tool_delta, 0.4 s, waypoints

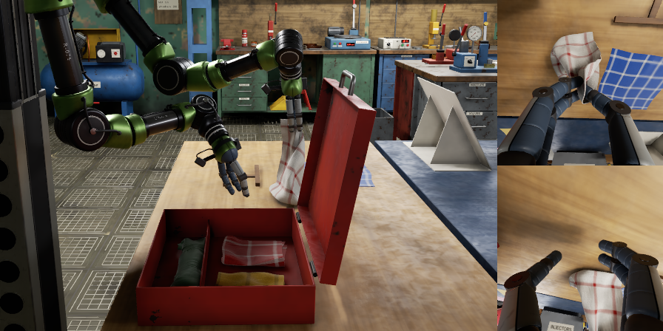R -25 485 1508, 34 94 0, -41 15 90, 55, tips 0 -37 145, 12 35 146, -12 35 147. L 132 335 1629, 10 99 0, 5 0 100, 0, tips 0 6 145, 12 -4 147, -12 -2 147. Base. Camera 545, 0 27 96, 100 0 0

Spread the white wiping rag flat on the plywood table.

R485492452500500500501t500500500i500500500m500500500 L495500449500500499500t500483492i500513493m500514493 B500500500
